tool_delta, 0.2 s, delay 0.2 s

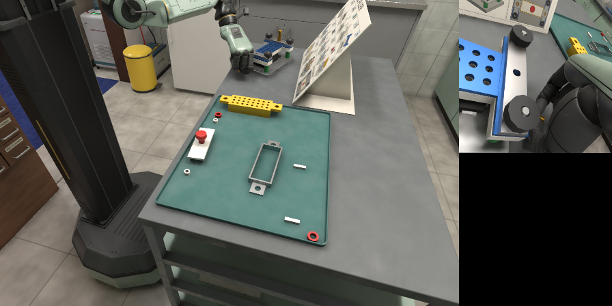R 50 478 964, 0 100 0, 47 0 -88, 0, tips 22 43 129, 24 68 131, 8 54 76, -14 52 68. Camera 1370, 1 68 74, 100 -1 0

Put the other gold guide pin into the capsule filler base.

R488504494500500500501t500505497i501494497m500500500r500500500
